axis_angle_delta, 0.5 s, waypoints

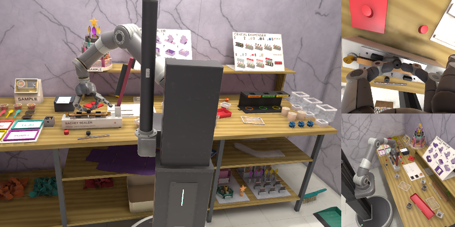R 477 501 94, 4 -8 -100, 43 -90 9, 17, tips 0 -23 159, 30 124 157, 0 17 161, -30 124 157. Base. Camera -1008 150 739, 91 -8 -40, -6 -100 7

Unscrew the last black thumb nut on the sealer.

position: 0.0 0.1 -0.1; rotation: 0.00 0.00 1.00 53.5; gripper: 0.1; thumb: 0.0 1.1 -0.6; index: 0.0 -1.3 1.0; middle: 0.0 -1.5 -0.8; ring: 0.0 -1.2 0.9
base: 0.0 0.0 0.1
